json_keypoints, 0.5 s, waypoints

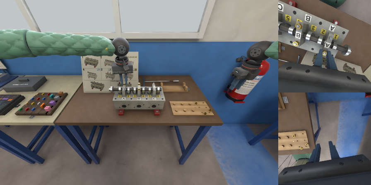R 653 -563 152, 0 0 -100, 14 -99 0, 28. L 691 88 162, 0 0 -100, -12 99 0, 14. Base. Head 0 39. Camera 147 -3 532, 77 0 -64, 0 -100 0
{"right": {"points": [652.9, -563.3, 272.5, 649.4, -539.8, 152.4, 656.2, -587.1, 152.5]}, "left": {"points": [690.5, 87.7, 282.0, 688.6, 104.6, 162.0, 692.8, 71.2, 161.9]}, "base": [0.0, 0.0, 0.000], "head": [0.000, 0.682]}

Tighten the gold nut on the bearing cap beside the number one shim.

{"right": {"points": [652.4, -562.9, 272.0, 648.8, -539.3, 152.0, 655.7, -586.6, 152.0]}, "left": {"points": [690.9, 87.7, 281.6, 687.8, 112.1, 161.7, 693.8, 63.9, 161.6]}, "base": [0.0, -0.1, 0.000]}
